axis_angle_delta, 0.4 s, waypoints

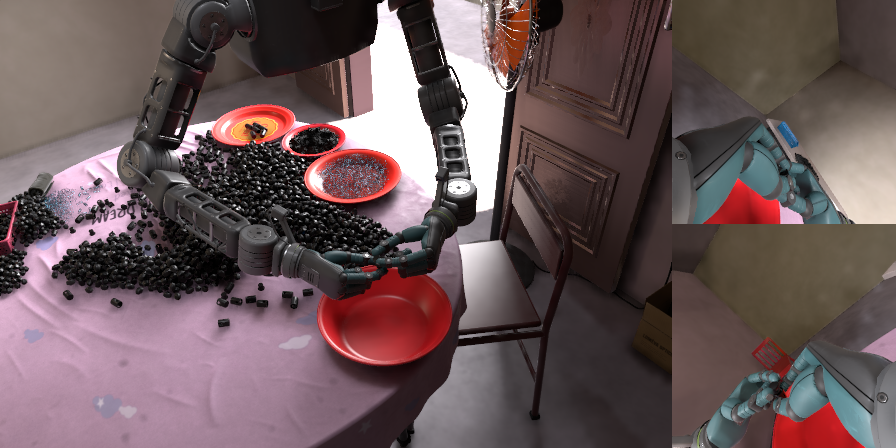R 544 -194 131, 23 95 -19, 97 -24 -1, 3, tips 15 35 124, 16 60 125, 7 45 65, -10 42 58. L 548 -187 152, -28 -96 -3, -96 28 3, 3, tips 16 -32 124, 16 -57 125, 7 -44 68, -10 -41 61. Base. Camera 1154 -585 807, -70 36 -62, 52 85 -9

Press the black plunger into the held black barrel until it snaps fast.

right position: 0.0 0.0 0.0; gripper: 0.0; thumb: 0.0 0.6 -0.2; index: 0.1 -0.6 -0.2; middle: 0.0 0.0 0.0; ring: 0.0 0.0 -0.1
left position: 0.0 0.1 -0.1; gripper: 0.0; thumb: 0.0 -0.4 -0.1; index: 0.0 0.4 -0.1; middle: 0.0 0.0 0.0; ring: 0.0 0.0 0.0
